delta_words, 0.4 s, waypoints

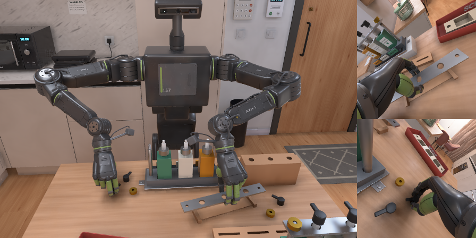R -229 646 690, 0 100 1, 29 1 -96, 15, tips 15 30 124, 24 59 125, 6 59 125, -10 43 56, -22 41 51. L 149 595 608, 0 100 0, -30 0 95, 33, tips 15 -24 124, 24 -72 125, 6 -72 125, -10 -42 56, -22 -42 51. Base. Camera 664, 0 47 88, 100 0 0

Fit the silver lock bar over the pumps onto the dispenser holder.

R left 1 down 1 away 1 close 14t501519494i499492497m499491496r500500500l500500500 L left 90 up 109 away 77 cw 10 close 15t502479494i499509498m500511497r500500500l500500500 B500500500
